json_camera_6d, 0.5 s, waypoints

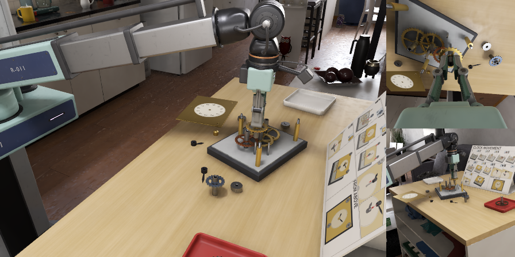R 153 -23 765, 2 87 50, -34 47 -82, 11. Base. Camera 489, -1 -87 -50
{"arm": {"position": [0.153, -0.023, 0.765], "rotation": [0.942, 0.153, -0.299, -0.335, 0.472, -0.815], "gripper": 0.011}, "base": [0.000, 0.000, 0.000]}

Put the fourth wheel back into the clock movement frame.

{"arm": {"position": [0.154, 0.009, 0.782], "rotation": [0.942, 0.153, -0.298, -0.335, 0.472, -0.815], "gripper": 0.000}, "base": [0.000, 0.000, 0.000]}
